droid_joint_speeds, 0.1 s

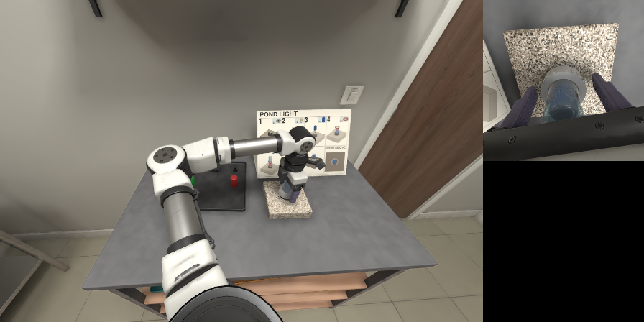R joints -20 97 86 111 82 91 -1, 615 -271 71, 0 -1 -100, -100 0 0, 83. Torso joints 606. Base. Head -12 40. Camera 253 -18 557, 75 -16 -64, -21 -98 0

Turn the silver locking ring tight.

[0.00, 0.00, 0.00, 0.00, 0.00, 0.00, 0.00, 0.24, 0.000, 0.000, 0.000, 0.00, 0.00, 0.00]
